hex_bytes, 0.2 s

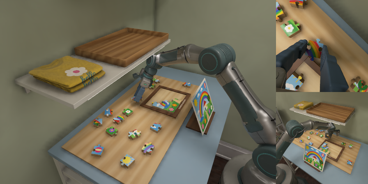R -14 640 959, -42 91 -1, 5 3 100, 44. Base. Camera 694, -1 54 84, 100 1 0

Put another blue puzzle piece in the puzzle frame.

6687C37109B07F04B69E1800800800
